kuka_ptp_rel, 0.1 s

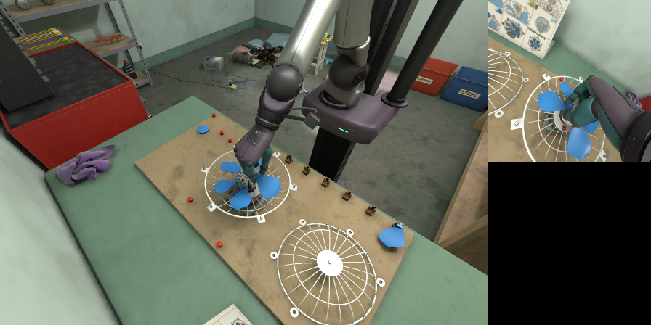R joints 20 17 23 116 -20 13 23, 530 29 162, -1 10 -100, 100 -6 -1, 4, tips 15 32 124, 16 57 125, 7 45 63, -10 43 56, -22 42 51. Torso joints 668. Base. Camera 795 263 626, -45 -48 -76, -70 71 -3

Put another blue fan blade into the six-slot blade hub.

PTP_REL {A1 0.21, A2 0.01, A3 0.14, A4 -0.02, A5 0.18, A6 0.02, A7 -0.26}
GRIP(0.0)
SET_middle({middle_x 0.0, middle_y 0.0, middle_z 1.0})
SET_little({little_x 0.7, little_y -0.5, little_z 1.1})
